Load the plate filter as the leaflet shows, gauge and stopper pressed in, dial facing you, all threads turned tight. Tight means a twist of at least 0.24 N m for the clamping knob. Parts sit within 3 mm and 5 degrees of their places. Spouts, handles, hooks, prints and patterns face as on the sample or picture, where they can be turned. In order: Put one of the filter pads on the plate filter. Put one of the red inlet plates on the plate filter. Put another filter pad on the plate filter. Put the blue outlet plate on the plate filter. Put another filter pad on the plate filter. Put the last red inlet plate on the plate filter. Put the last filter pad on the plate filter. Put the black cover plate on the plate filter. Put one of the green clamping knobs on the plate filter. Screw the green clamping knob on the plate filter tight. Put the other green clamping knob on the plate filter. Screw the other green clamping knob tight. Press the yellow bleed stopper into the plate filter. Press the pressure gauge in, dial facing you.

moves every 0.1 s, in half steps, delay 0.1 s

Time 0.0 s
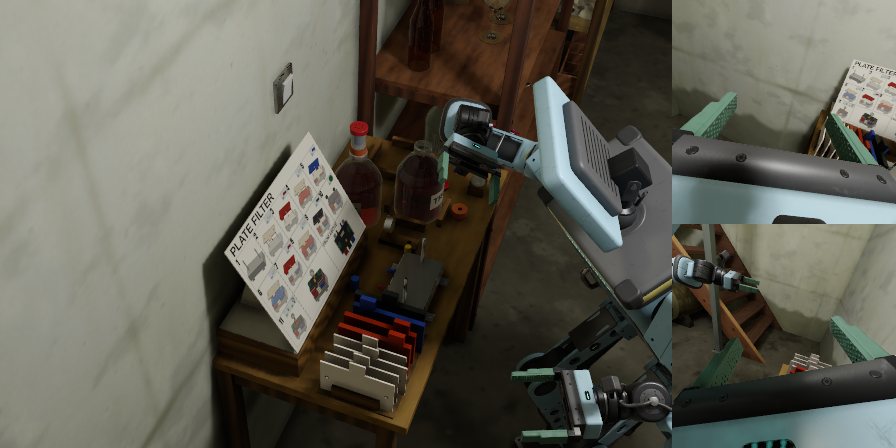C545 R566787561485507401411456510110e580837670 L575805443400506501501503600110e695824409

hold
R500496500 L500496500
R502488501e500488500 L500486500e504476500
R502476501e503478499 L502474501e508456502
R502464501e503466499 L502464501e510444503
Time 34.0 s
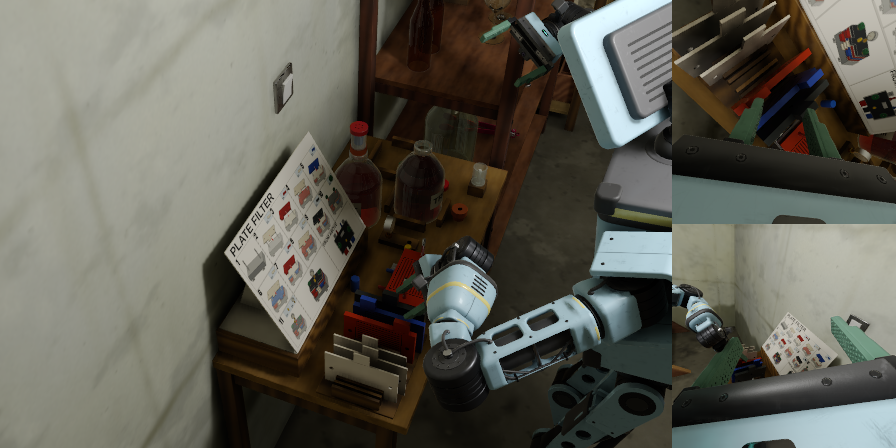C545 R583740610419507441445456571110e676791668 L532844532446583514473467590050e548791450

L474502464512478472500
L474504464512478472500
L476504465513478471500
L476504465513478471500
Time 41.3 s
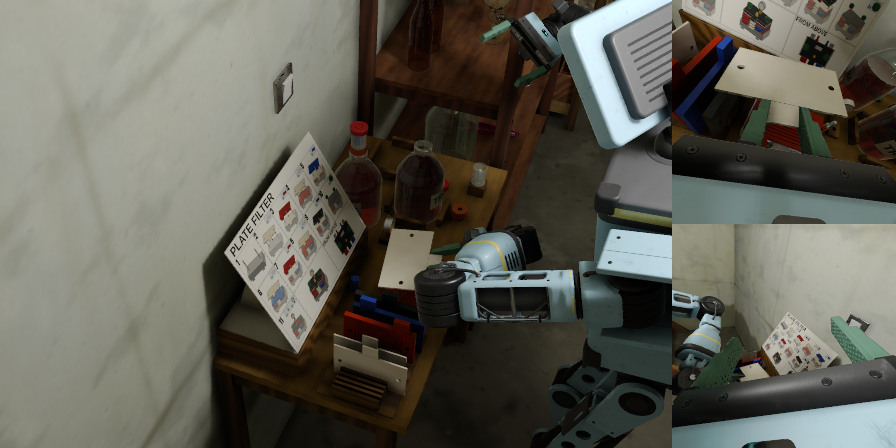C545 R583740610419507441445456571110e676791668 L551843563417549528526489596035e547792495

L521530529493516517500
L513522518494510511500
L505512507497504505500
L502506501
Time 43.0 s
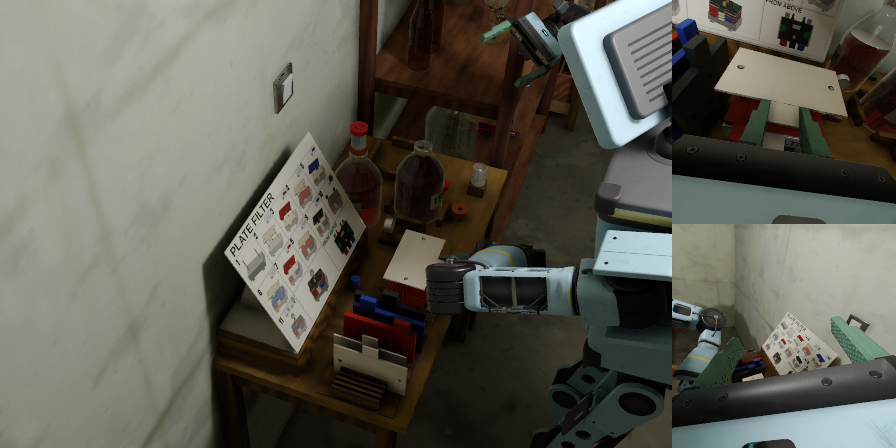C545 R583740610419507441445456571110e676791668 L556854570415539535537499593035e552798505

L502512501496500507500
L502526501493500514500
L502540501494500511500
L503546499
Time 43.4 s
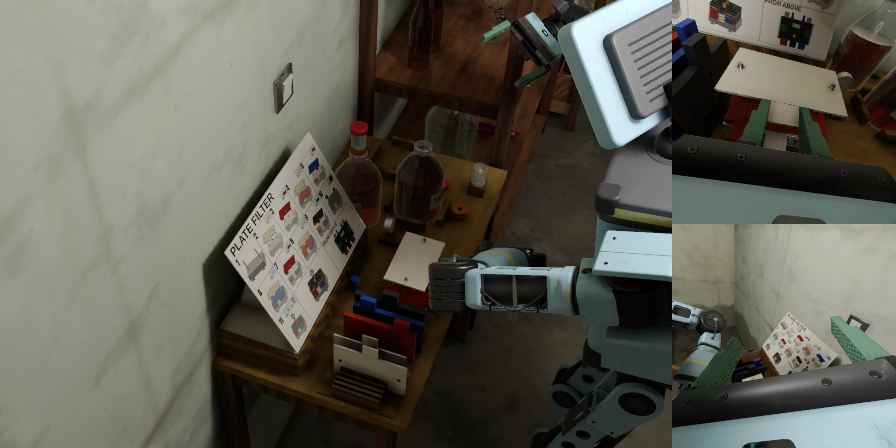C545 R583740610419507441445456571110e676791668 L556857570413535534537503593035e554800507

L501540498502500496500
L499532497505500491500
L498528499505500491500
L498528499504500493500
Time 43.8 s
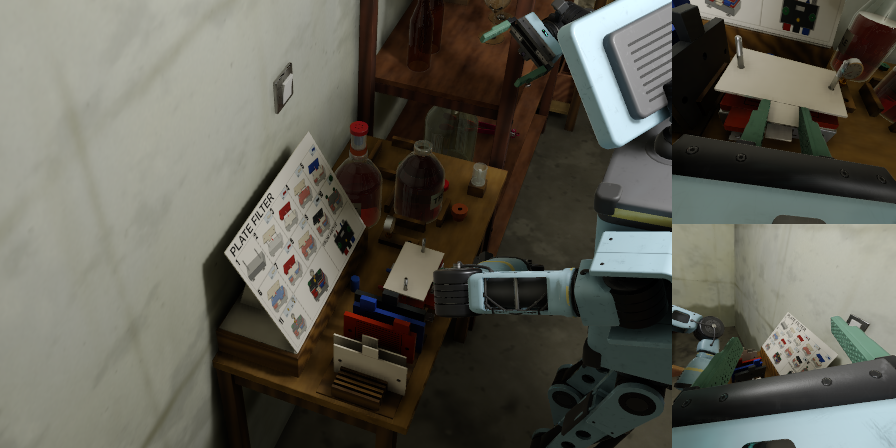C545 R583740610419507441445456571110e676791668 L556866570413536534537502593035e557805507

L500520500503500495500
L500510500501500498510e502510492
L500504500498500499505e502508492
Le500502496
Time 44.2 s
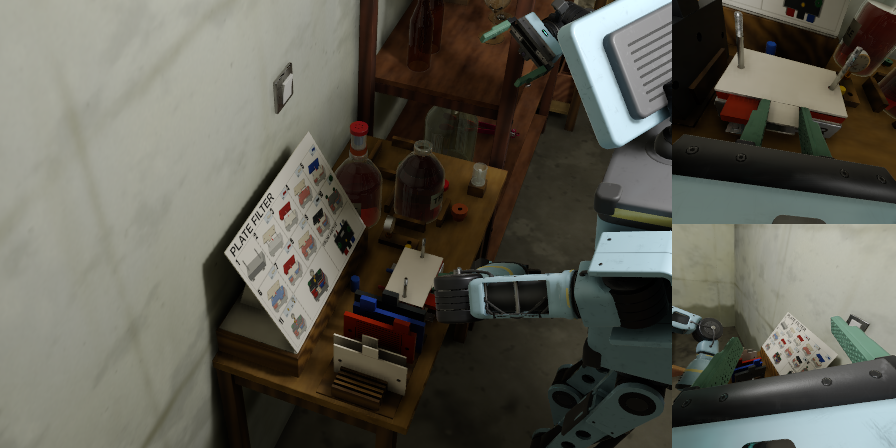C545 R583740610419507441445456571110e676791668 L556870570414538535537499593042e557807505

hold
hold
hold
L500490500
L498480499
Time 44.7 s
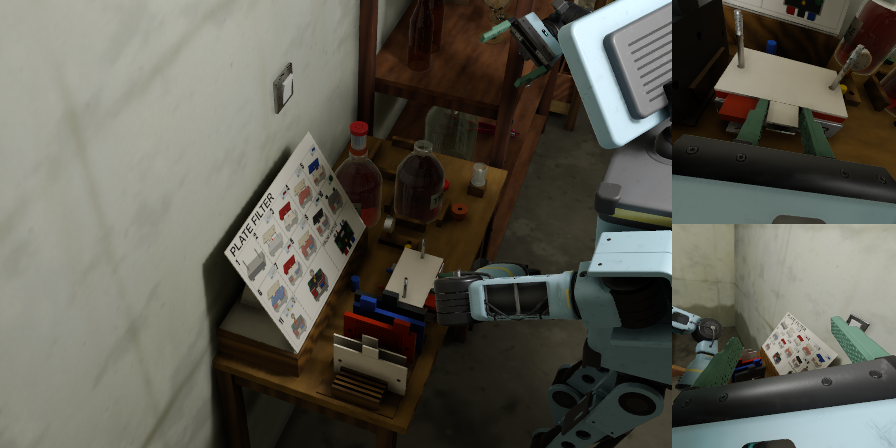C545 R583740610419507441445456571110e676791668 L556870570415539534537500593040e557808505

L495468497503496495500
L489460492506492489500
L480462487508488484500
L474470482509482478510
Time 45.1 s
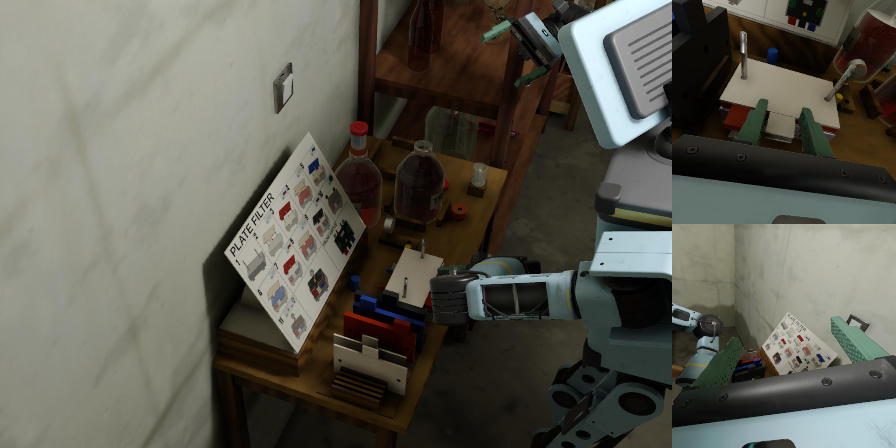C545 R583740610419507441445456571110e676791668 L555864569415542533535496594040e554804502

L473474479511478474500
L471478478512478472500
L470478480512478472500
L470480480512478472500
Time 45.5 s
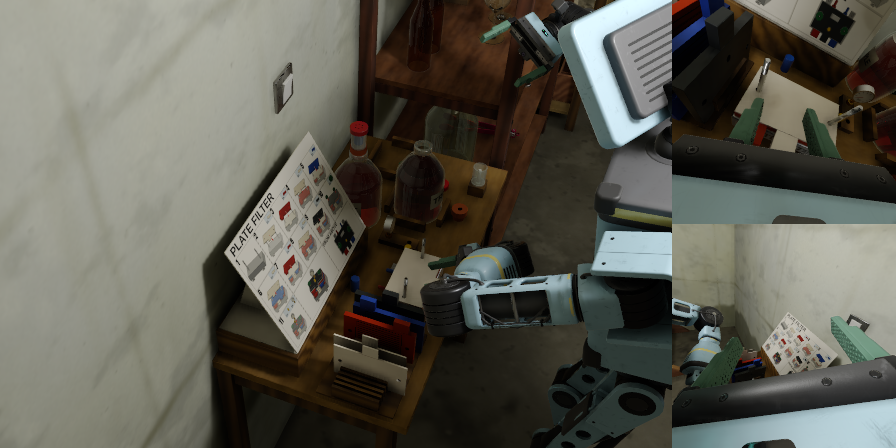C545 R583740610419507441445456571110e676791668 L549858565420555525519484597050e550801494

L470480480513478471500
L471478478513478471500
L473478479512478472500
L472480481512478472500
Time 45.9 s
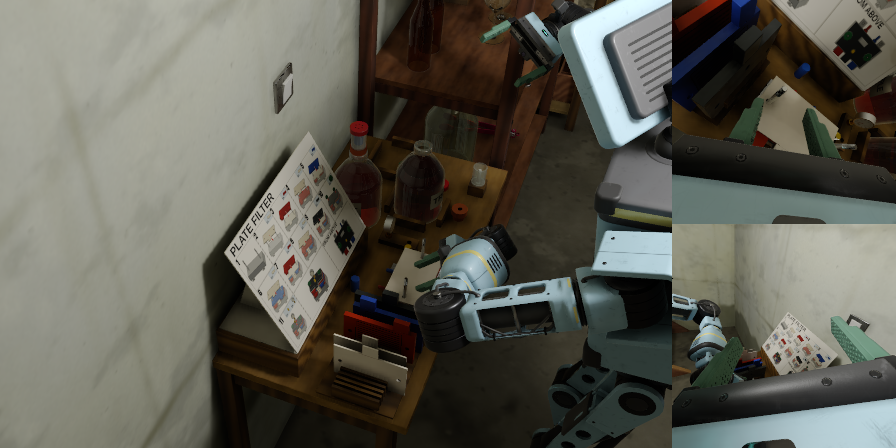C545 R583740610419507441445456571110e676791668 L542853560430570518497473596050e547797484

L472478481512478472500
L472478481512478472500e493478462
L472480481512478472500
L472480481512478472500
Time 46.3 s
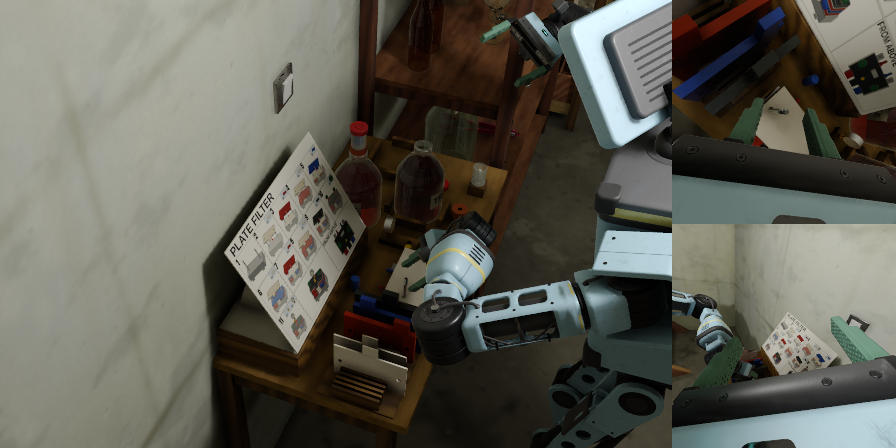C545 R583740610419507441445456571110e676791668 L536848556444582514475467591050e545794475

L474488480512480472500
L474492482512478472500
L475498483513478471500
L473498483513478471500
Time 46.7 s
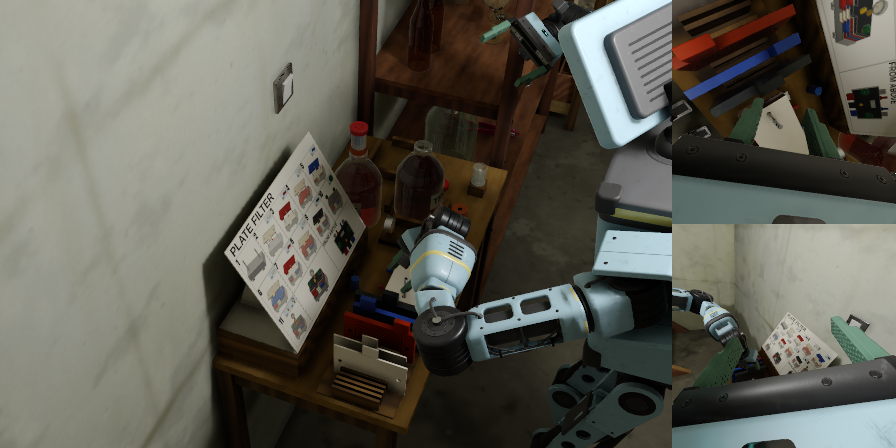C545 R583740610419507441445456571110e676791668 L530845552460591514454467582050e545792467

L474500482512478472500
L474500482512478472500
L474502484512480472500
L473500483512480472500
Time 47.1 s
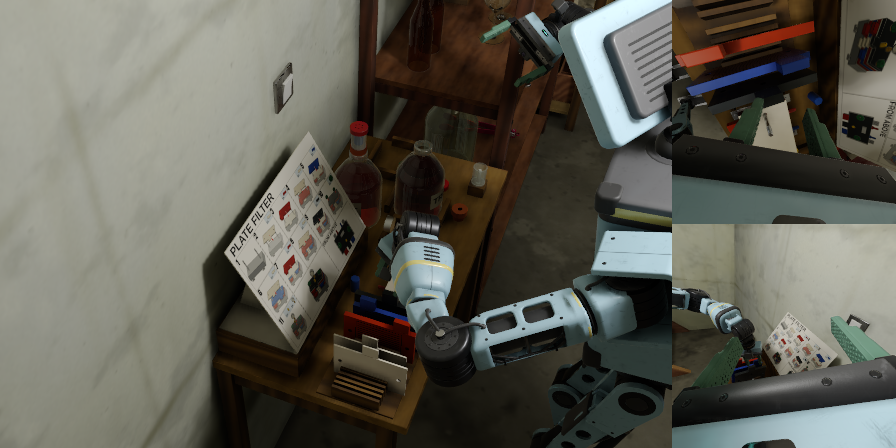C545 R583740610419507441445456571110e676791668 L524845548478596518434472570050e545792462

L473500483512478472500
L473502483512478472500
L474502484512478472500
L474500484512478472500
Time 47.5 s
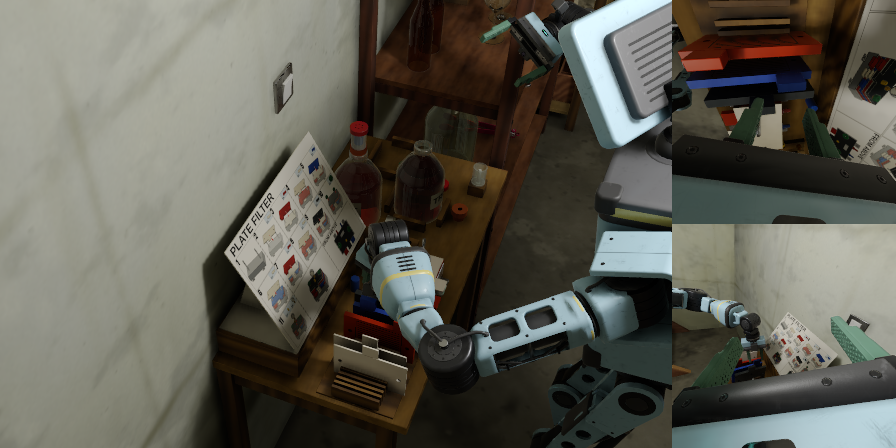C545 R583740610419507441445456571110e676791668 L518845544496597525419482556050e546792458

L474498484512480472500
L476500485511480474500
L482500491508486481500
L489500494506492489500
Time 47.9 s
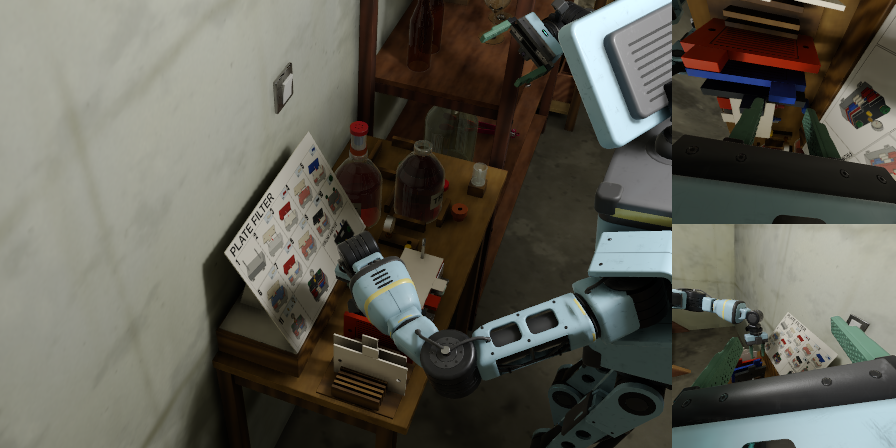C545 R583740610419507441445456571110e676791668 L513845541511594534409496541050e547794457

L495500497503496495500
L498500499
hold
hold
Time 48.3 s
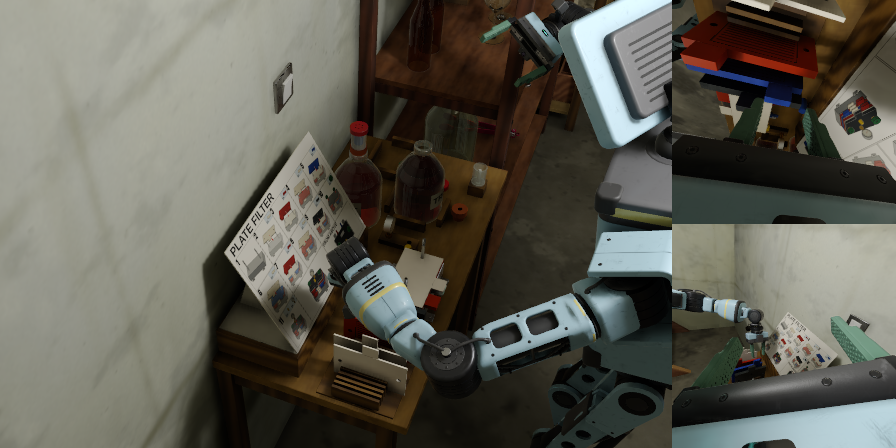C545 R583740610419507441445456571110e676791668 L511845540515592536407500537050e547794457

L505512503499500502500
L511526506
L514538507
L513542509499500502500
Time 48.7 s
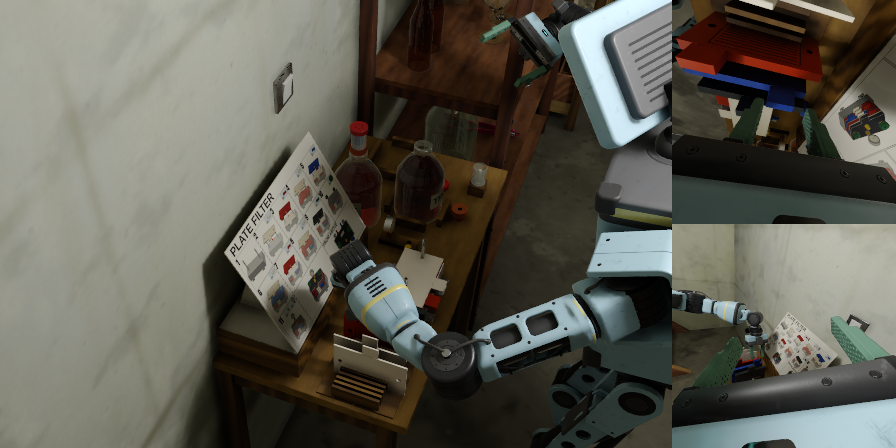C545 R583740610419507441445456571110e676791668 L513849541514592536407500537050e548795457

L510536507
L505524503
L500510500
hold
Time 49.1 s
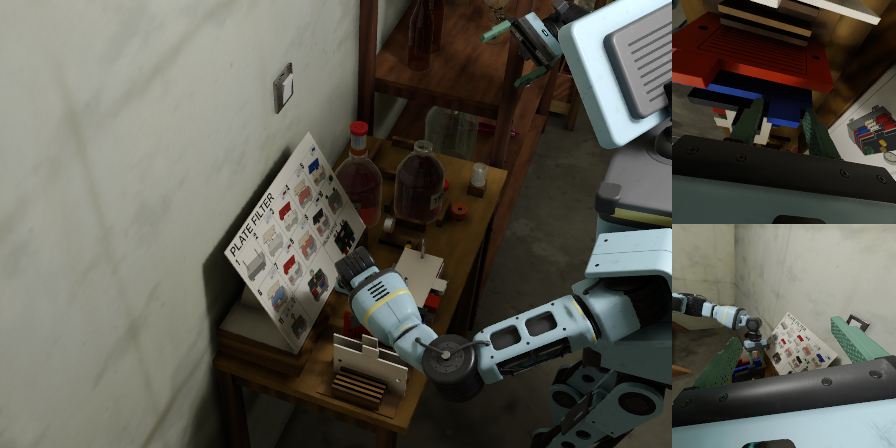C545 R583740610419507441445456571110e676791668 L515855542514592536407499537050e549799458

hold
L500500500500500500479
hold
hold
hold
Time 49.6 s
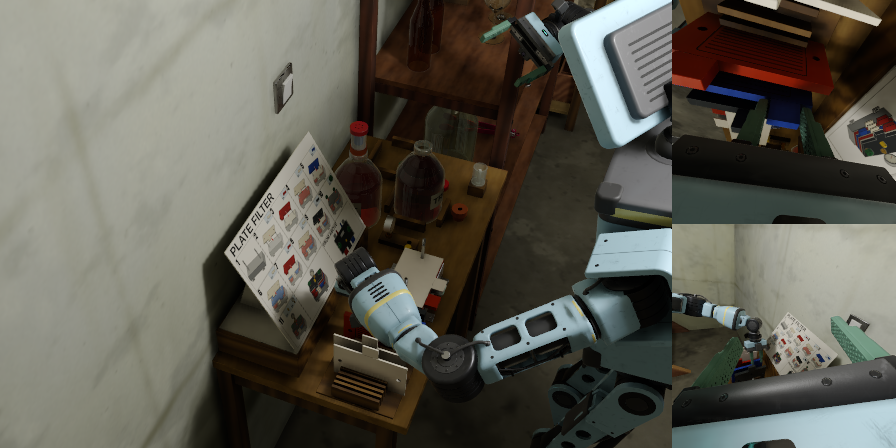C545 R583740610419507441445456571110e676791668 L514856542514592536407499537036e549799458

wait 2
L500490500500500500490
L500476500
L500452500e490474493
L500432500
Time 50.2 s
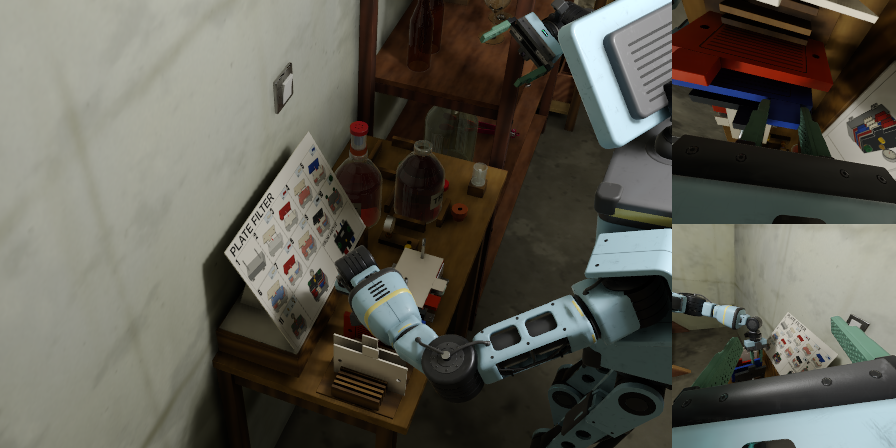C545 R583740610419507441445456571110e676791668 L514853542513592536407499537035e548798458

L498412499
L499400502
L501400503499502502500
L506412505497504505500
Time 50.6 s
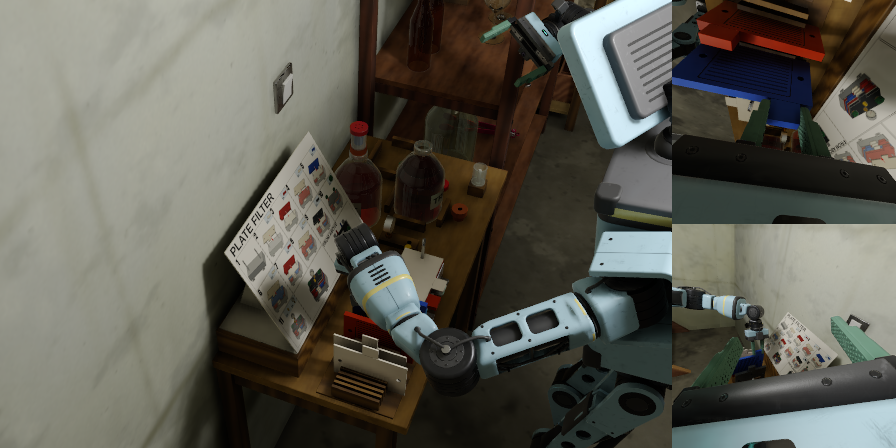C545 R583740610419507441445456571110e676791668 L514835542513592536407499537035e546790456

L513432509494510512500
L519450515491514518500
L524466519490518524500
L526476523489522526500e492474519
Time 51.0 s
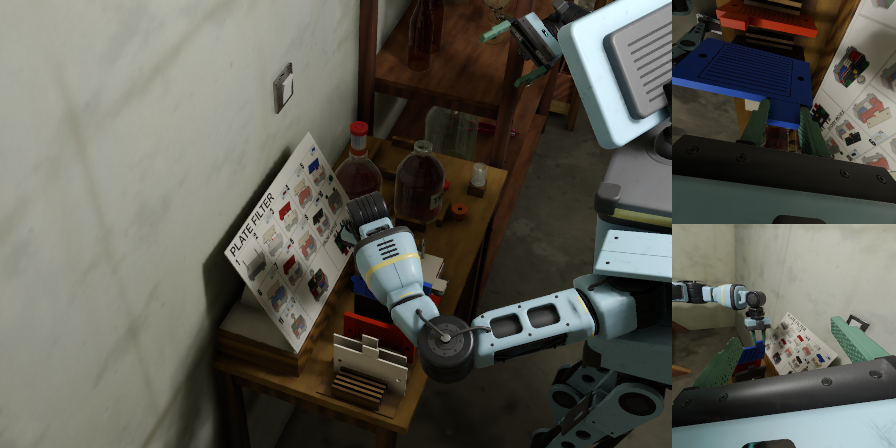C545 R583740610419507441445456571110e676791668 L517820544507595531410493544035e544783458

L528484524486522527500
L526486523488522528500
L527492521489522526500
L527492521489522526500
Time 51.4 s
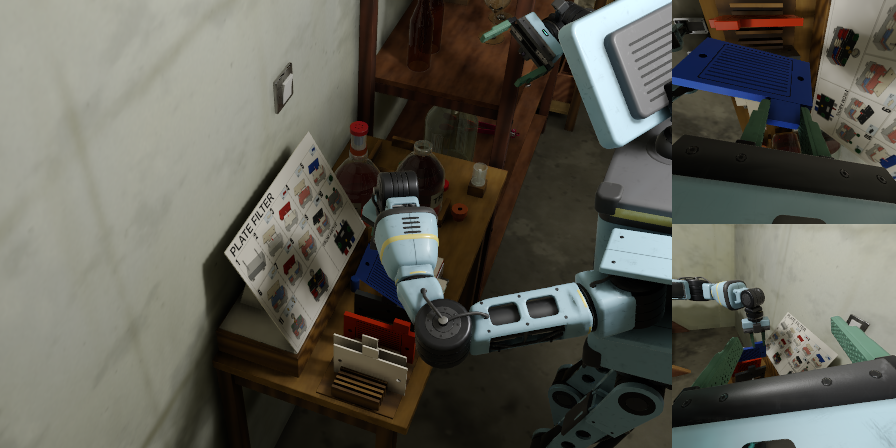C545 R583740610419507441445456571110e676791668 L523816549491597522422479559035e542779463

L526494523488520528500
L528498524486522527500
L528502524486522527500
L528506524488522528500
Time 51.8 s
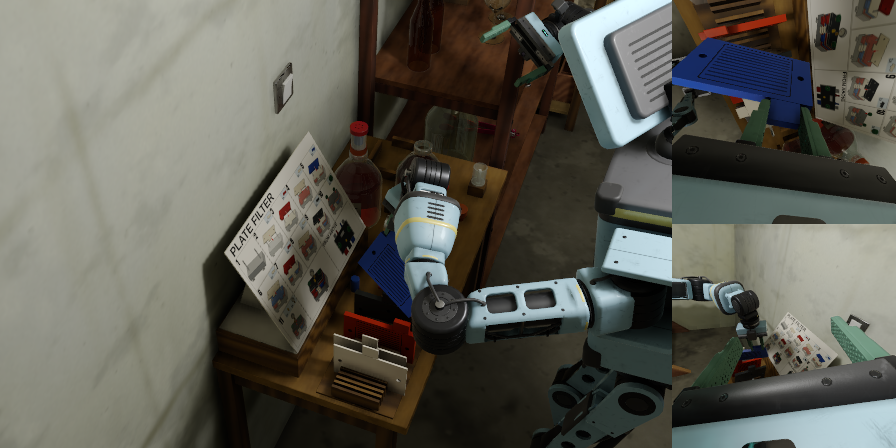C545 R583740610419507441445456571110e676791668 L529815554474595516438471573035e541776469

L528512524488522528500
L526514523488520528500
L526518523488520528500
L528522524488522528500
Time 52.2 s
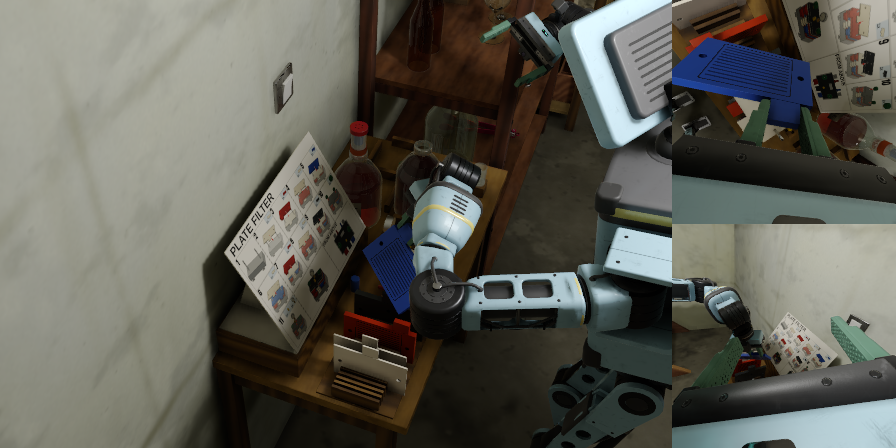C545 R583740610419507441445456571110e676791668 L535817559457589514457467584035e541776477

L528526524488522528500
L529530526488522528500
L527532526486522527500
L529532526486522527500
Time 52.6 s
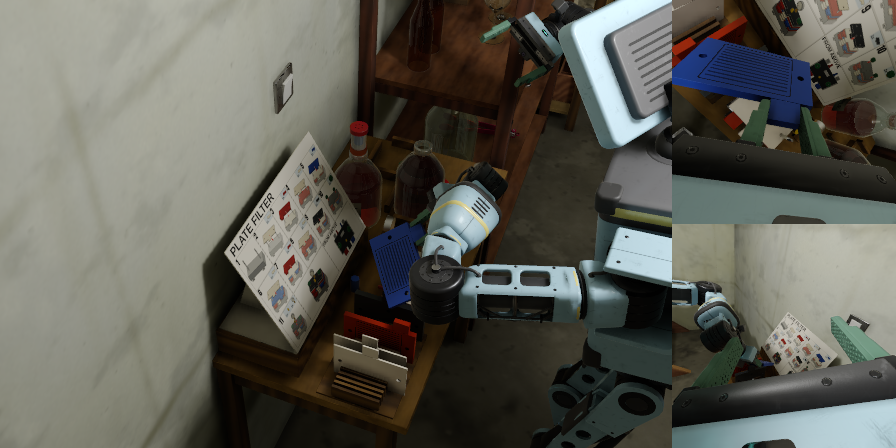C545 R583740610419507441445456571110e676791668 L541823564441579514479468592035e542777486

L530530525488520528500
L530530525488520528500
L529532526488522528500
L529534526488522528500
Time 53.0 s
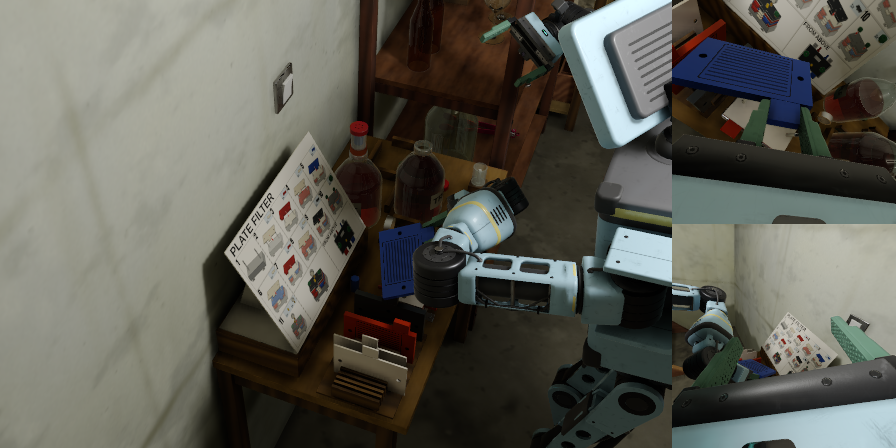C545 R583740610419507441445456571110e676790668 L548830570428567518500475597035e545779498

L529536526488522528500e520508556
L529538526488522528500
L531542527488522528500
L532544526489520526500
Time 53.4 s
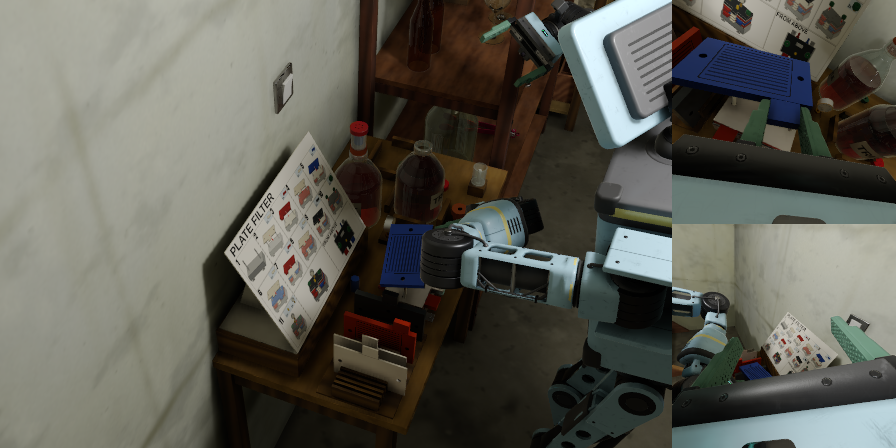C545 R583740610419507441445456571110e676791668 L554838576419552526521486597035e549782510

L527542521491516522500
L520538517491514518500
L512526511494510511500
L506516505497504505500
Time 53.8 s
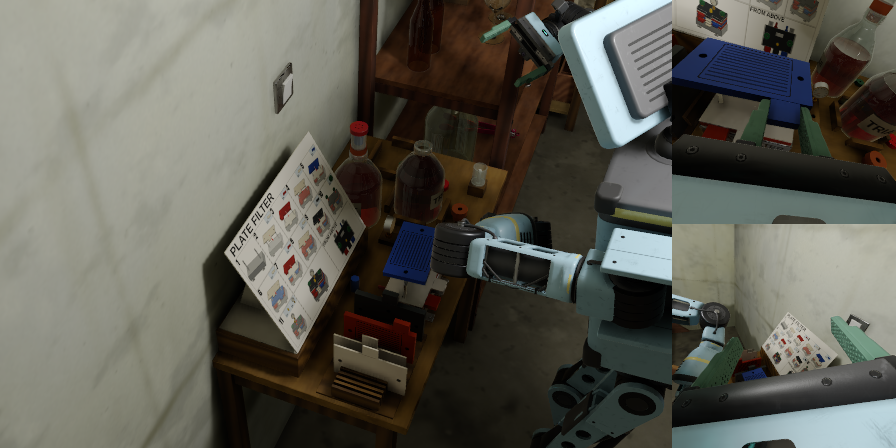C545 R583740610419507441445456571110e676791668 L560847581415540533535498594035e556787519

L502506501
hold
hold
L500504500
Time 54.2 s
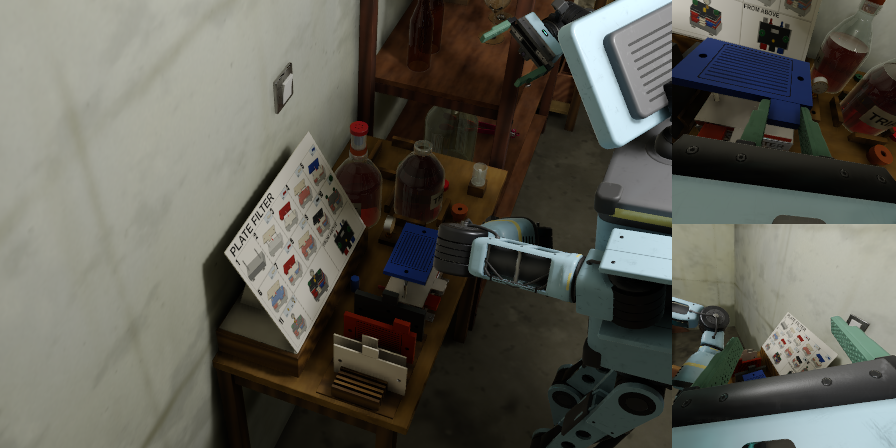C545 R583740610419507441445456571110e676791668 L561849581414539534537500593035e557789520

L501508498502502501500
L501512498
L501514498
L502512501
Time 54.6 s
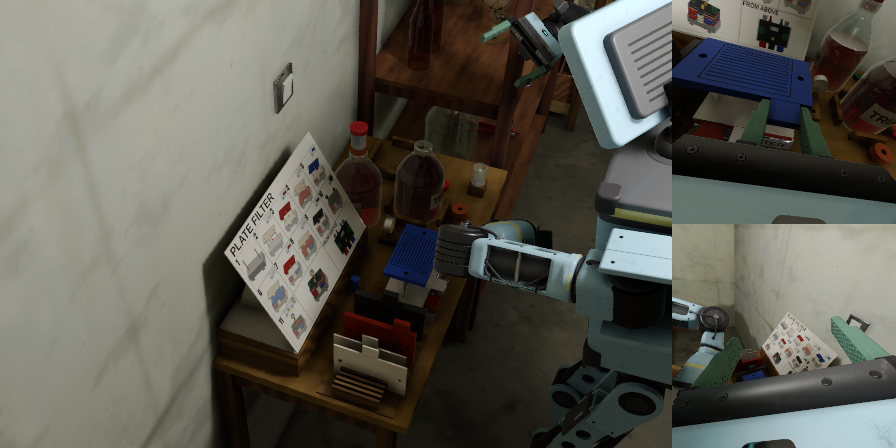C545 R583740610419507441445456571110e676791668 L561851581415538535538499593035e557790520

L502510501
L500508500
L500506500
hold
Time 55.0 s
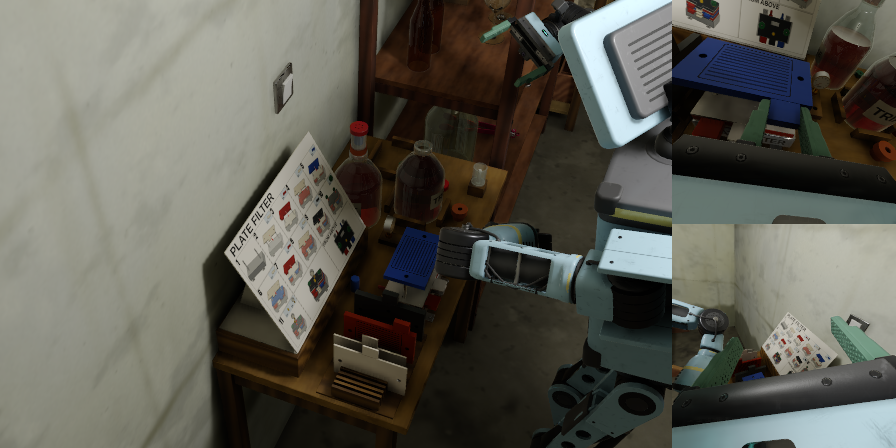C545 R583740610419507441445456571110e676791668 L561853581414538535538499593035e558791520

hold
hold
L500510500497500505500
L502522501496500507500
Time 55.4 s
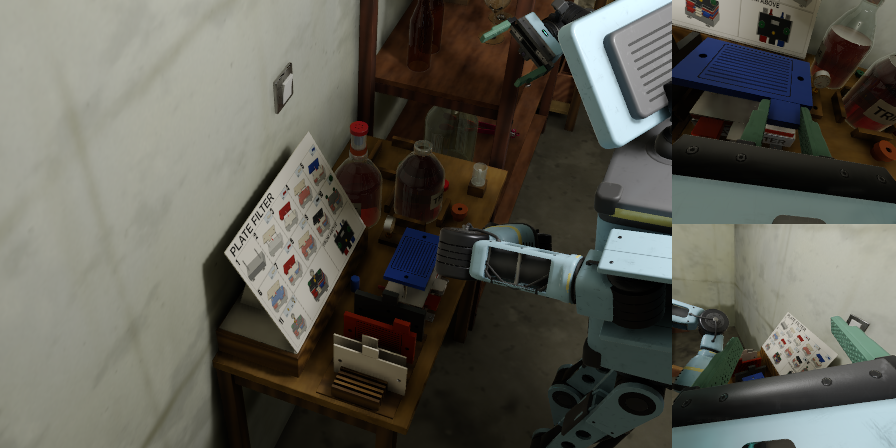C545 R583740610419507441445456571110e676791668 L561854581414538535538499593035e558791520

L503536499499500506500
L500542500
L500538500501500498500
L500528500500500496500
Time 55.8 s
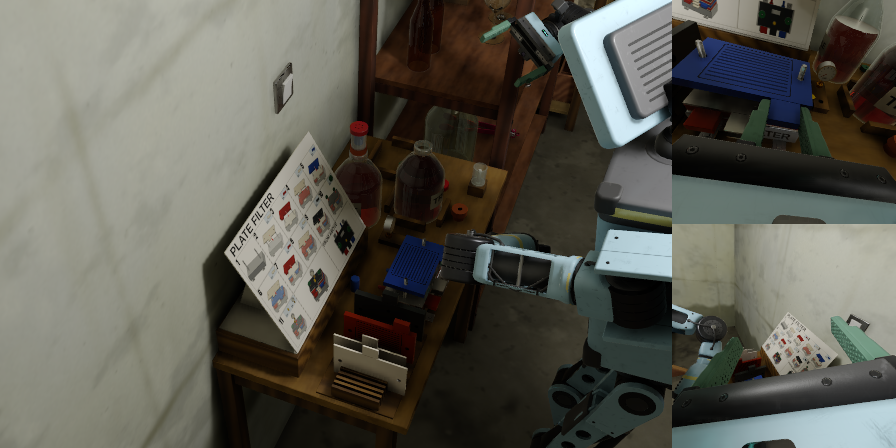C545 R583740610419507441445456571110e676791668 L561862581413535535538501593035e561797522

L499524497500500496500
L499524497502500496500
L498518499e500520487
L500510500501500498510e500520487
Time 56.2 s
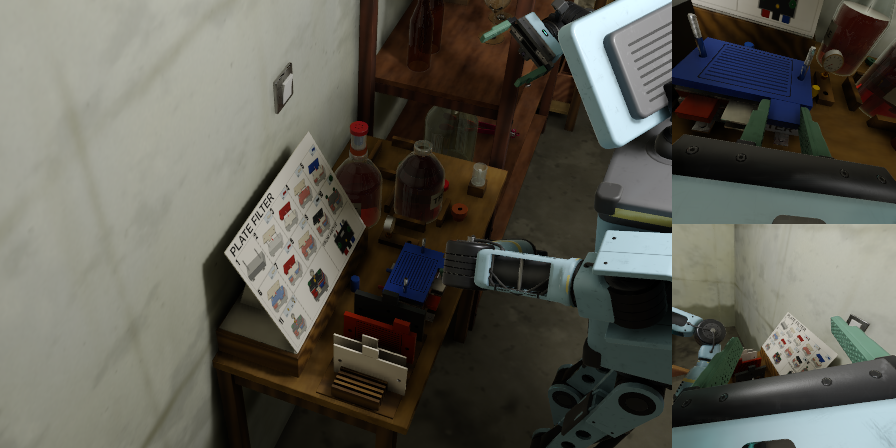C545 R583740610419507441445456571110e676791668 L561867581414538535538499593035e562800521

L500504500500500500505e500510491
hold
hold
hold
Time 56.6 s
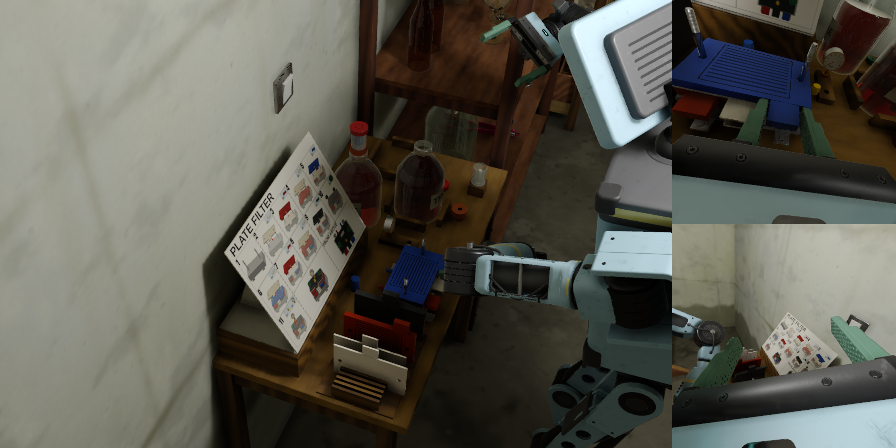C545 R583740610419507441445456571110e676790668 L561868581414538535538499593040e562803519

hold
L500490500
L498480499
L495468493503496495500
L489462483504492488500
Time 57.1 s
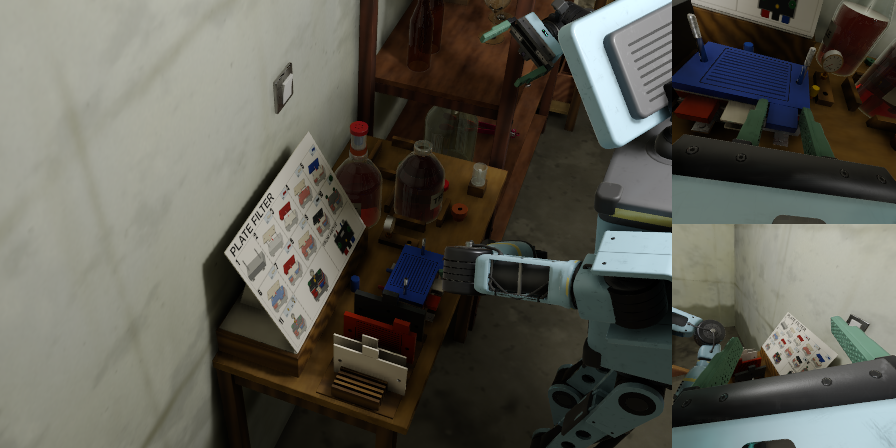C545 R583740610419507441445456571110e676791668 L561866581414538535538499593040e562801519

L480464469507488483500
L472474458509482478510
L468480454511478474500
L467484451512478472500
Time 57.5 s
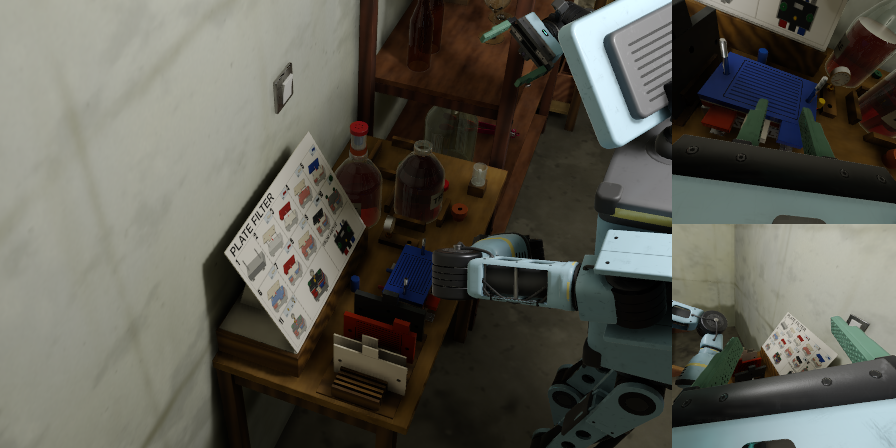C545 R583740610419507441445456571110e676791668 L557859575417547529528490595040e555797511

L468486449512478472500
L468484449512478472500
L467484451512478472500e475478428
L469484452512478472500e479476428
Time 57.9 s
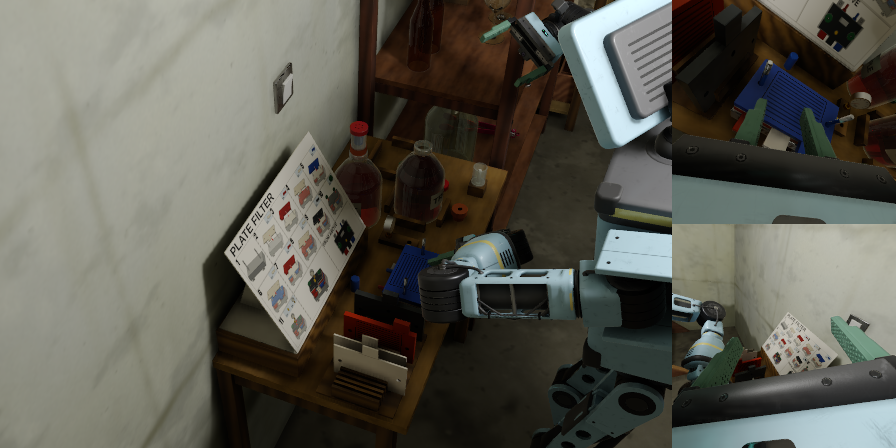C545 R583740610419507441445456571110e676791668 L550855564424562521509478597050e547794495

L469484452513478471500e484480424
L470484453513478471500
L470484450512478472500
L469482452512478472500
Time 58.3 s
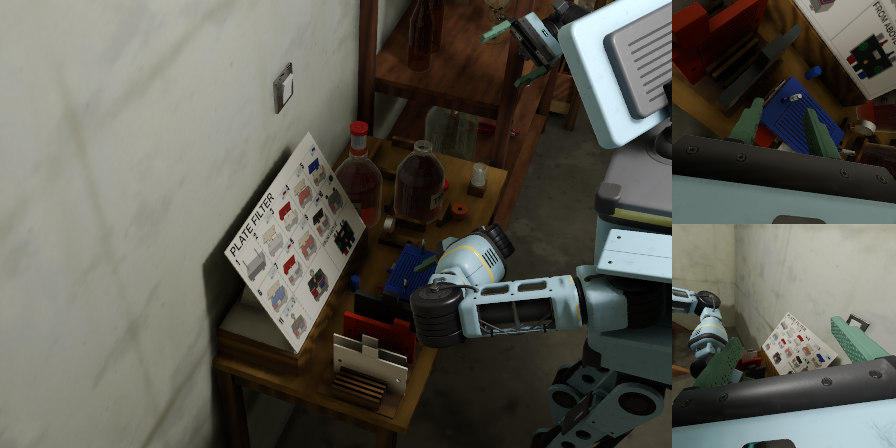C545 R583740610419507441445456571110e676791668 L543852554437576516487469594050e543789479

L470482453512478472500
L472482454512478472500
L470484453512478472500
L470484455513478471500
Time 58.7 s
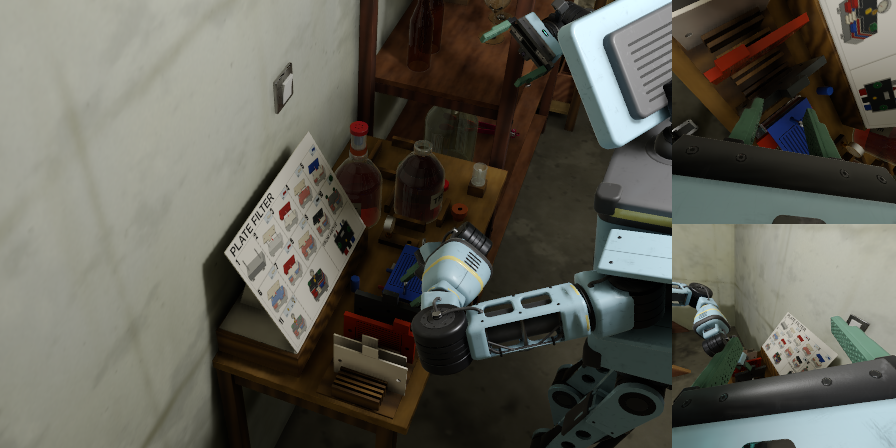C545 R583740610419507441445456571110e676791668 L536847543451586514465466587050e543785462

L470488455511480470500
L470492453510480472500
L472498454512478472500
L471502456512478472500
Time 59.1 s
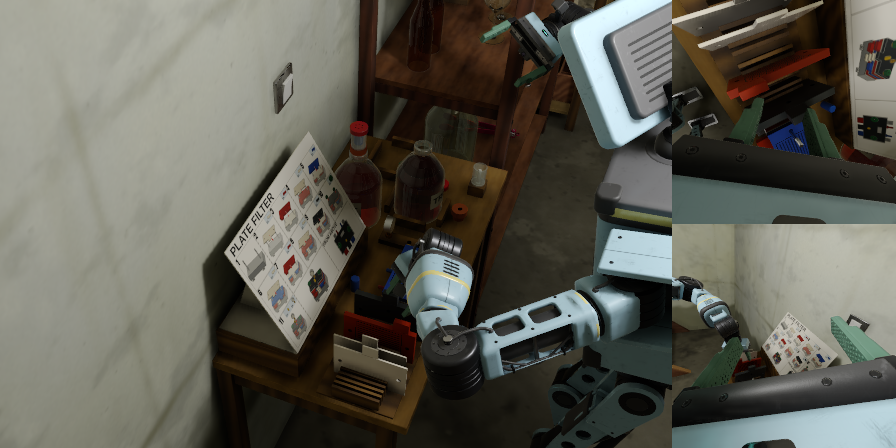C545 R583740610419507441445456571110e676791668 L529845533469594516444469577050e546782448

L471502456512478472500
L471502456512478472500e516488461
L471502456512478472500
L470502457512478472500
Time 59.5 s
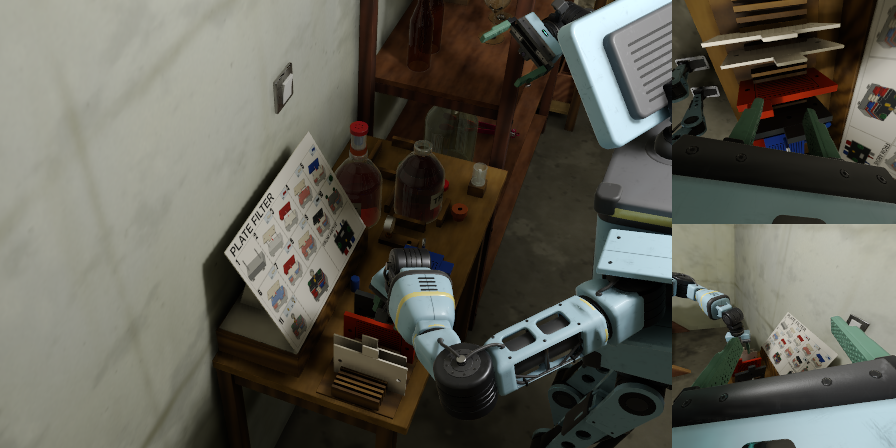C545 R583740610419507441445456571110e676791668 L523845523487597521426476563050e550780438

L471502456513478471500
L471500456512478472500
L470500457511480474500
L475500462511482474500
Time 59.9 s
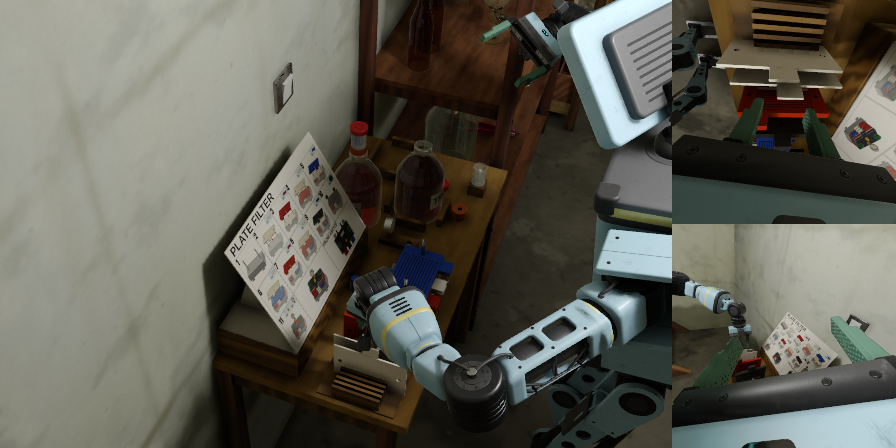C545 R583740610419507441445456571110e676791668 L516845514503596529413489548050e553780432

L481500472508486481500
L487500482504490488500
L495500493503496495500
hold
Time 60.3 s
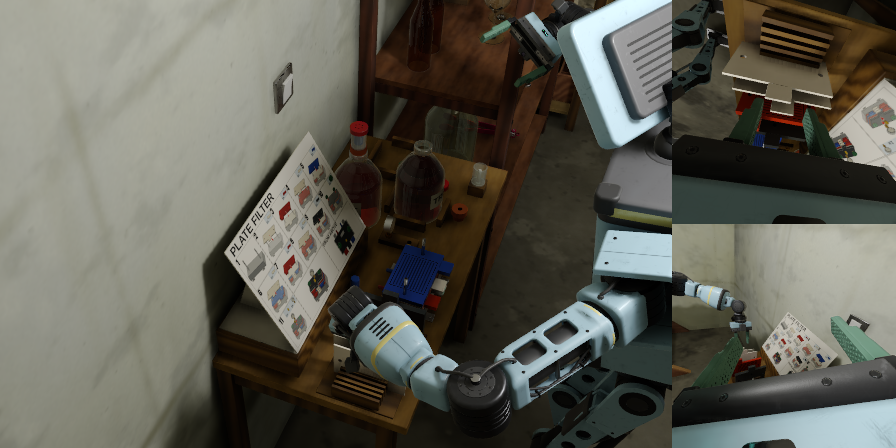C545 R583740610419507441445456571110e676791668 L512845507514592536407499538050e554781431

hold
hold
L505512503
L511526506
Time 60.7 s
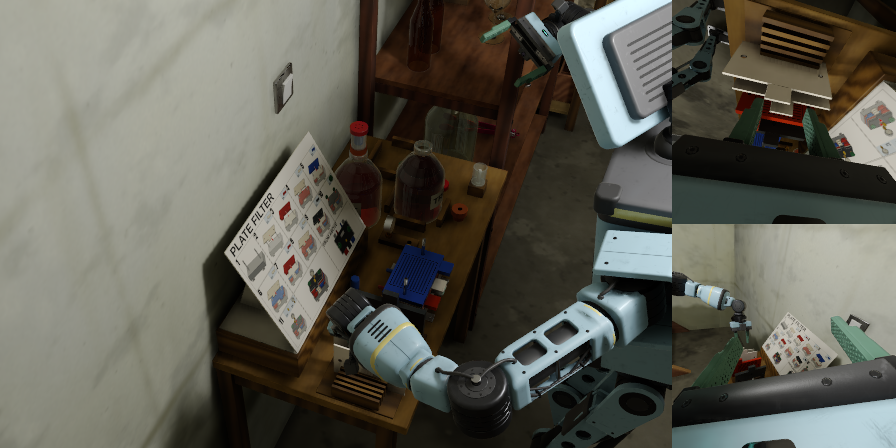C545 R583740610419507441445456571110e676791668 L512845507514592537407500537050e554781431

L514540507
L514544507499502502500
L511536506
L505522503
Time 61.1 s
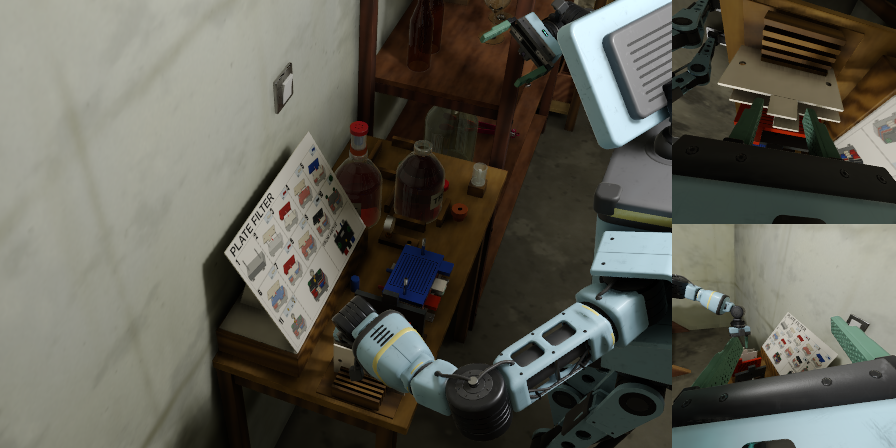C545 R583740610419507441445456571110e676791668 L514854509514592536408499538050e554784431

L500510500
L500504500
hold
L500500500500500500482
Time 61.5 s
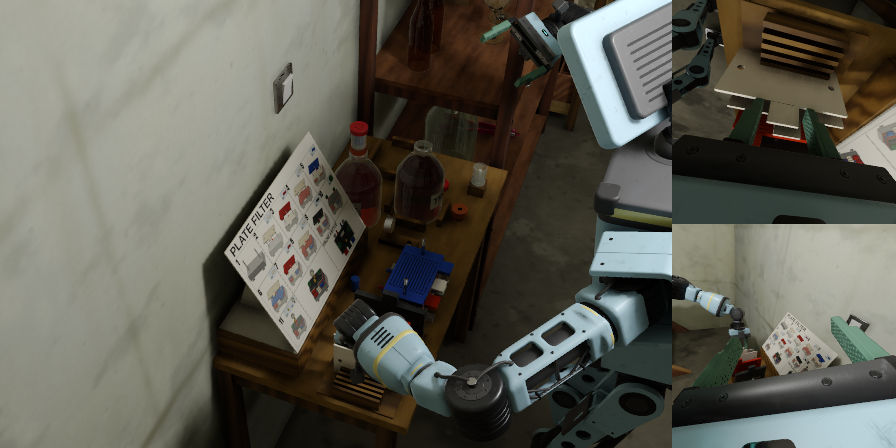C545 R583740610419507441445456571110e676791668 L515856509514592536408499538050e555785432

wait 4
L500500500500500500495
hold
hold
L500490500
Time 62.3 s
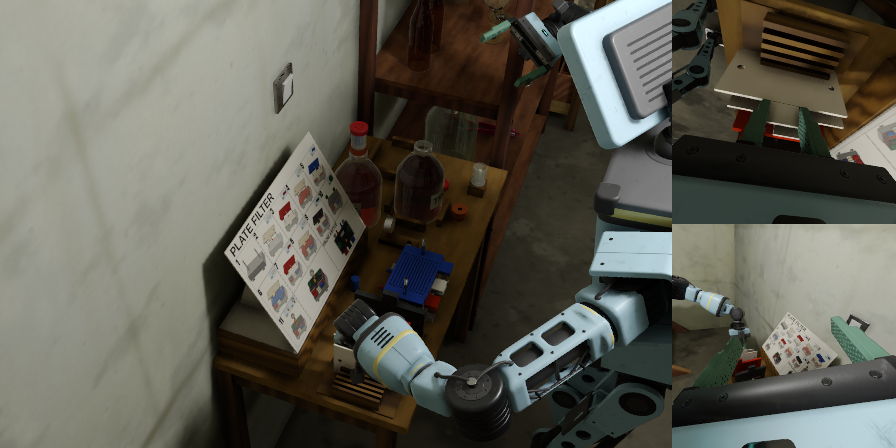C545 R583740610419507441445456571110e676791668 L515856509514592536408499538035e555785432

L500476500e499484497
L500454500
L500432500
L500414500
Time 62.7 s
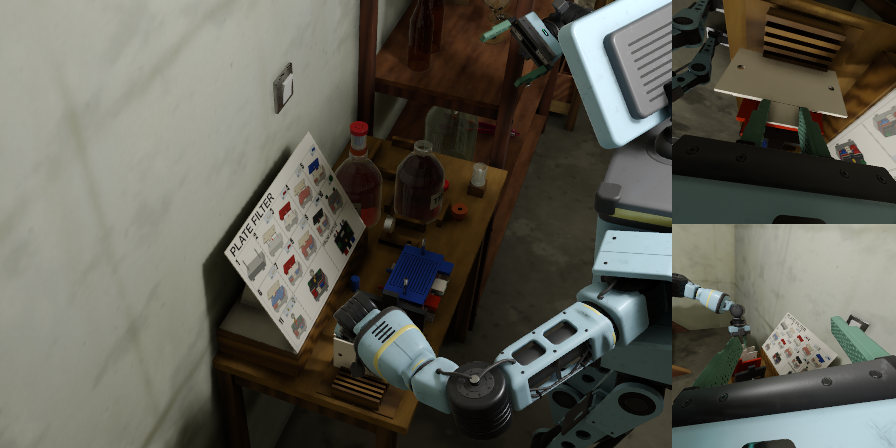C545 R583740610419507441445456571110e676790668 L515848509514592536408499538035e555782431

L499402502
L502404505499502502500
L504414509497504505500
L511438517494510512500e494472503
